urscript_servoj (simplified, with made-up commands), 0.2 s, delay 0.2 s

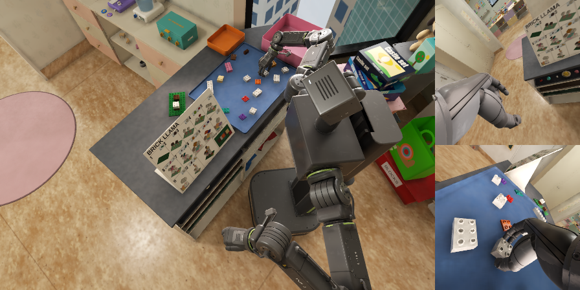R joints 91 129 -124 74 141 -65 -111, 88 -626 24, 1 0 -100, 84 55 1, 38, tips 13 13 105, 20 63 105, 5 64 105, -9 34 55, -18 33 50. L joints 134 90 -102 134 94 -81 31, 380 299 330, 0 0 -100, -97 26 0, 30, tips 13 -10 104, 12 -69 105, 5 -37 63, -8 -34 55, -17 -32 50. Torso joints 689. Base. Camera 397 388 1157, 1 -45 -89, -99 9 -6
right: servoj([1.5892, 2.2428, -2.1630, 1.2989, 2.4689, -1.1327, -1.9363])
right: rq_move(134)
right: set_thumb([0.013, 0.013, 0.105])
right: set_index([0.020, 0.063, 0.105])
right: set_middle([0.005, 0.064, 0.105])
right: set_ring([-0.009, 0.034, 0.055])
right: set_little([-0.018, 0.033, 0.050])
left: servoj([2.3345, 1.5742, -1.7768, 2.3340, 1.6387, -1.4121, 0.5422])
left: rq_move(160)
left: set_thumb([0.013, -0.010, 0.104])
left: set_index([0.012, -0.069, 0.105])
left: set_middle([0.005, -0.037, 0.063])
left: set_ring([-0.008, -0.034, 0.055])
left: set_little([-0.017, -0.032, 0.050])
set_torso([0.689])
set_base([0.000, 0.000, 0.0000])

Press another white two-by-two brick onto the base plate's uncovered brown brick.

right: servoj([1.6052, 2.2397, -2.1827, 1.2908, 2.4655, -1.1240, -1.9441])
right: rq_move(174)
right: set_thumb([0.013, 0.019, 0.105])
right: set_index([0.020, 0.056, 0.105])
right: set_middle([0.005, 0.056, 0.105])
left: rq_move(159)
left: set_thumb([0.012, -0.010, 0.105])
left: set_ring([-0.008, -0.034, 0.054])
set_base([0.000, 0.000, 0.0002])
